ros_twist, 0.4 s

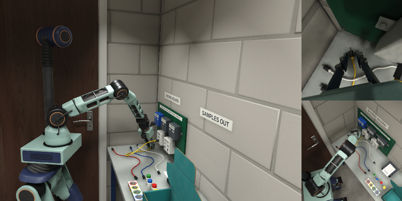R 507 519 26, 23 45 -86, 89 -45 0, 29. Base. Camera 588 -1190 700, -5 98 -19, 100 6 4

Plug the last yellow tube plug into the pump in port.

twist: {linear: {x: 0.000, y: 0.000, z: 0.000}, angular: {x: 0.00, y: 0.00, z: 0.00}}
gripper: {position: 0.000}
cmd_vel: {linear: {x: 0.000, y: 0.000}, angular: {z: 0.000}}
